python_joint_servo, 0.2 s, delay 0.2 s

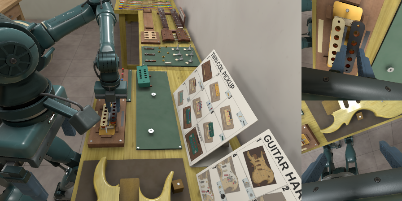R joints 146 48 -112 105 -50 102 -126, 364 -220 1163, 0 0 -100, 0 -100 0, 110. L joints 115 39 -114 122 -78 74 -5, 369 133 929, 1 1 -100, 99 14 1, 23. Torso joints 343. Base. Camera 525 -386 1471, -2 73 -68, 100 7 5
right.servo_j([2.540, 0.837, -1.949, 1.833, -0.876, 1.777, -2.196])
right.gripper.move(0.110)
left.servo_j([2.010, 0.676, -1.998, 2.121, -1.355, 1.284, -0.093])
left.gripper.move(0.023)
torso.move(0.343)
base.move(0.000, 0.000, 0.000)

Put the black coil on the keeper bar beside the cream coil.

right.servo_j([2.541, 0.837, -1.949, 1.832, -0.875, 1.778, -2.197])
left.servo_j([2.005, 0.663, -2.002, 2.149, -1.361, 1.266, -0.058])
left.gripper.move(0.019)
